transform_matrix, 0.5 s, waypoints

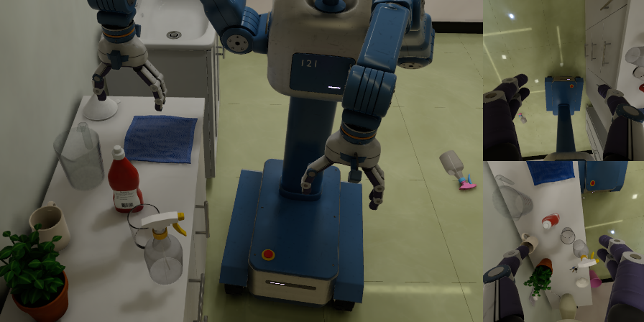R 484 -396 370, -1 0 -100, 1 100 0, 108, tips 0 -63 146, 12 62 147, -12 62 147. L 626 47 311, 2 -3 -100, -3 -100 3, 109, tips 0 64 146, 12 -62 147, -12 -62 147. Camera 1274 -54 1013, -70 -10 -70, -15 99 2
right matrix: -1.000 0.008 -0.012 0.484 0.008 1.000 -0.002 -0.396 0.012 -0.002 -1.000 0.370; gripper: 0.108; thumb: 0.000 -0.063 0.146; index: 0.012 0.062 0.147; middle: -0.012 0.062 0.147
left matrix: 1.000 -0.026 0.016 0.626 -0.025 -0.999 -0.030 0.047 0.017 0.029 -0.999 0.311; gripper: 0.109; thumb: 0.000 0.064 0.146; index: 0.012 -0.062 0.147; middle: -0.012 -0.062 0.147

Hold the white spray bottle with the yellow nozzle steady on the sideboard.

right matrix: -0.959 0.283 -0.011 0.522 0.283 0.959 0.000 -0.380 0.010 -0.004 -1.000 0.350; gripper: 0.081; thumb: 0.000 -0.051 0.146; index: 0.012 0.047 0.147; middle: -0.012 0.047 0.147
left matrix: 0.906 -0.404 0.125 0.624 -0.329 -0.860 -0.390 0.021 0.265 0.313 -0.912 0.296; gripper: 0.077; thumb: 0.000 0.051 0.146; index: 0.012 -0.041 0.147; middle: -0.012 -0.041 0.147
